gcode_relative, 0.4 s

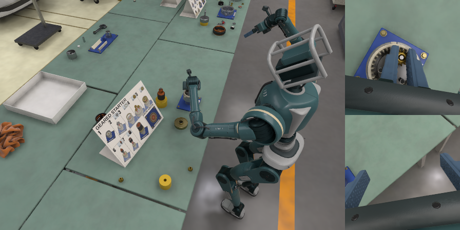R 421 -384 424, 66 -10 -74, -16 -99 -1, 110. L 588 -1 120, 35 -47 -81, -79 -61 1, 14. Base. Camera -52 955 1171, 42 -50 -75, -77 -64 0

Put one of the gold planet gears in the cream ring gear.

T2 G91 G1 X-0.9 Y0.2 Z0.4 A0.0 B0.0 C0.0 S28.6
